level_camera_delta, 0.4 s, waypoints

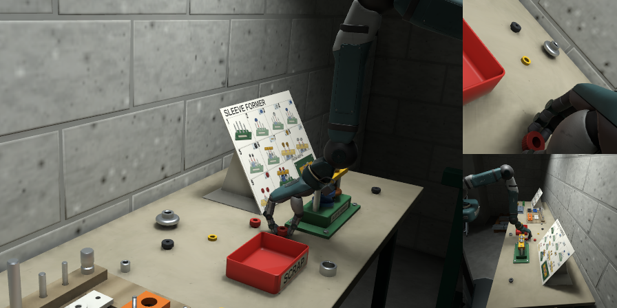R 157 534 1152, 0 100 0, -94 1 33, 19, tips 15 30 124, 23 64 125, 6 64 125. Base. Camera 555, 2 29 96, 100 -6 0

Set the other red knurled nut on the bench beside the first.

R500504500500500500485t501510497i499494498m500495498
